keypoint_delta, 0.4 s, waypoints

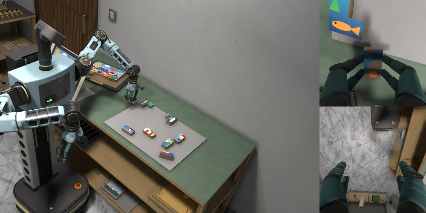R -244 1012 956, 0 100 0, 57 0 82, 112, tips 19 -66 131, 19 66 131, -19 66 131, -19 -66 131. L -24 1229 1712, -1 100 0, -41 0 -91, 34, tips 18 26 130, 19 -25 131, -19 -25 131, -19 26 131. Base. Camera 1301, 9 59 80, 99 -15 0

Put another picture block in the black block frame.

R498499502501500499501500499 L499500501506499513494499486t500492498i500514496m500514496r500486496 B422505500
